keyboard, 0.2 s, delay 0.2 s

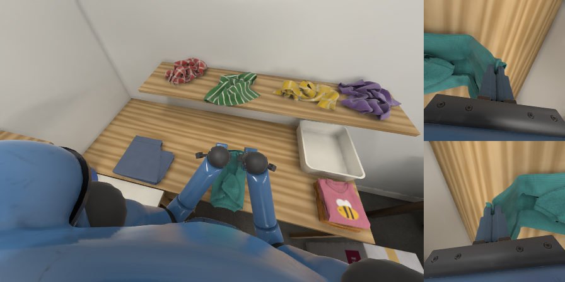R 167 621 337, 10 83 55, -15 56 -82, 5. L 47 620 360, 10 83 54, 15 -55 82, 5. Base. Camera 1576, 0 82 57, 100 0 0

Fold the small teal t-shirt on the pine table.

R> a1 f1 s5 L> a1 f1 s6 x1
